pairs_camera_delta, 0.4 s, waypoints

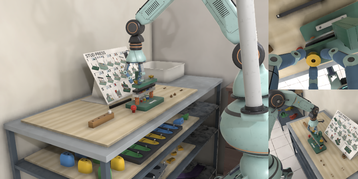R 11 -45 1319, 2 97 25, 100 -4 6, 33, tips 0 -24 147, 21 12 147, -21 12 146. Base. Camera 441, -3 -97 -25

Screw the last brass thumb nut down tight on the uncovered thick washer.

position x=+0 y=-1 z=+0 rotation rx=-1.3 ry=-46.9 rz=-12.2 grip=-1 thumb thumb_x=+0 thumb_y=+0 thumb_z=+0 index index_x=+0 index_y=+0 index_z=+0 middle middle_x=+1 middle_y=-1 middle_z=+0 | base forward=+0 left=+1 turn_left=+0.0
